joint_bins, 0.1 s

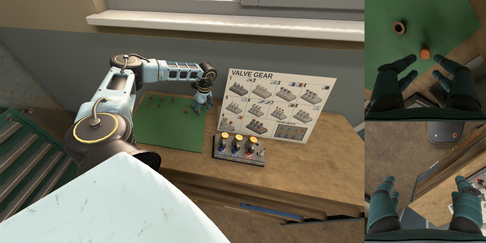R joints -5 135 22 118 -44 80 125, 376 -262 305, 0 0 -100, 0 100 0, 112, tips 19 -66 131, 19 66 131, -19 66 131, -19 -66 131. L joints 83 65 -95 87 -93 78 17, 498 389 52, 0 0 -100, 100 -9 0, 32, tips 19 24 131, 19 -24 131, -19 -24 131, -19 24 131. Torso joints 690. Base. Head 51 50. Camera 101 60 565, 40 50 -77, 78 -63 0

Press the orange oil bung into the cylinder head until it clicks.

128 128 128 128 128 128 128 255 128 128 128 128 128 128 128 128 128 128 128 128 127 128 128 128 128 127 128 73 128 128 128 128 128 128 128 128 128 128 128 128 128 128 128 128 128 128
